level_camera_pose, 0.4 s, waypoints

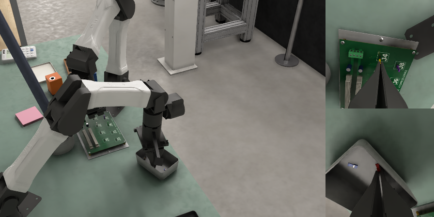R -29 900 829, -8 100 3, -95 -7 -31, 5. L -247 869 1045, 8 100 4, 91 -9 42, 1. Camera 916, 0 63 78, 100 0 0
R493725457492600503405493469005 L438717511508600504591491542001

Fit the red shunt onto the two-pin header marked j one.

R493725457492600503405493469002 L438718511509599506590490541000
